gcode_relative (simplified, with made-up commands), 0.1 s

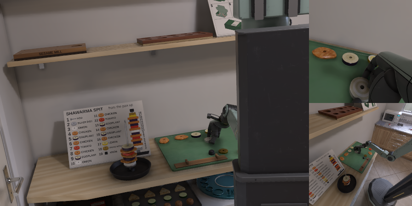R 674 178 887, 0 36 -93, 100 8 3, 33, tips 21 21 131, 21 93 134, 8 52 89, -13 49 80. Base. Camera -1034 226 1617, 95 13 -28, 11 -99 -9

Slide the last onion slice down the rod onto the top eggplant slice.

G91 G1 X0.0 Y0.5 Z-1.2 A0.0 B0.0 C0.0 S30.7
M100 (thumb) -0.4 0.2 2.9
M100 (index) 0.0 -0.4 3.5
M100 (middle) 0.0 0.0 -2.1
M100 (ring) 0.0 0.0 -2.6
